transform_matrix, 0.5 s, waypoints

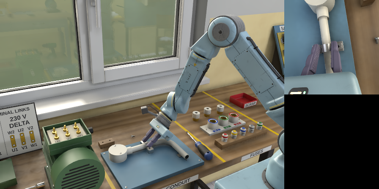R 451 325 47, 0 74 -68, 100 0 -1, 27. Base. Camera -311 760 651, 80 -43 -42, -47 -88 1
matrix: 0.006 1.000 -0.003 0.451 0.676 -0.002 0.737 0.325 0.737 -0.006 -0.676 0.047; gripper: 0.027
base: 0.000 0.000 0.000

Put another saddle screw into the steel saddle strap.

matrix: 0.006 1.000 -0.003 0.452 0.676 -0.002 0.737 0.322 0.737 -0.006 -0.676 0.056; gripper: 0.029
